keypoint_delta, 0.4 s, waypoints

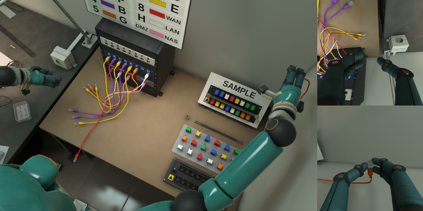R 426 664 428, 42 22 88, 9 -98 20, 6, tips 0 -12 145, 12 11 146, -12 12 146. L -419 974 600, 39 78 50, -78 -1 62, 31, tips 0 25 146, 12 -23 147, -12 -23 146. Base. Camera 1171, 3 90 43, 100 -3 0

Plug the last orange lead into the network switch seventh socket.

R465436493503481504501493500t500513494i500490496m500489495 L500500500496501502503501497t500500500i500499500m500501500 B500500500
